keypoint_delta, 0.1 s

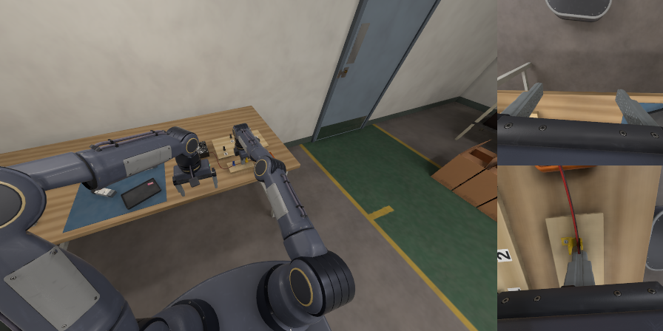R -34 710 681, 1 100 0, 36 0 -93, 0. L -183 512 355, 0 100 0, -95 0 -30, 110. Camera 745, 0 74 68, 100 0 0

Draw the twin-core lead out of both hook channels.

R492486497512500510515500501 L500500500500500500500500500
